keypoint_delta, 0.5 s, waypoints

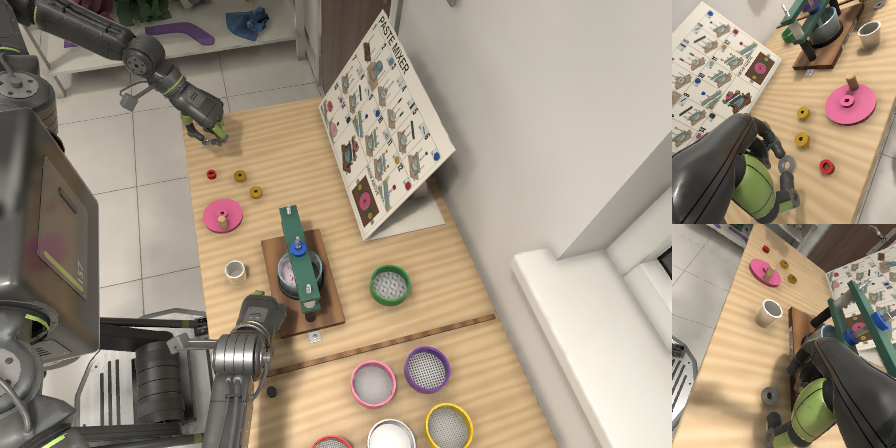R -130 882 312, 0 100 2, 9 -2 100, 32, tips 16 12 114, 16 75 108, 6 43 74, -9 40 66, -21 39 60. L -269 831 732, 2 100 -1, -94 3 35, 9, tips 17 -29 107, 18 -62 108, 6 -45 64, -10 -42 57, -22 -41 52. Base. Camera 916, 2 85 53, 100 -2 0

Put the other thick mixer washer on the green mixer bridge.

R500504500501500511499501489t500509492i500496500m500500499r499500500l501500500 L570423438509499500490500502t500498498i501505498m500500501r500500500l501501501 B500500500
